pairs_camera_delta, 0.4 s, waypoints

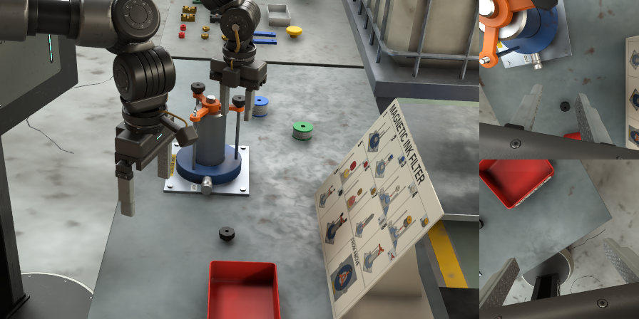R -152 48 1164, -5 85 53, -39 47 -79, 110. L -7 -103 1529, -4 85 52, 91 25 -34, 44. Base. Camera 947, 5 -85 -53

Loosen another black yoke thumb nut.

R: position x=+0 y=+0 z=+0 | L: position x=+8 y=-77 z=+71 rotation rx=-2.0 ry=+38.3 rz=+24.2 | base forward=+0 left=+0 turn_left=-0.1
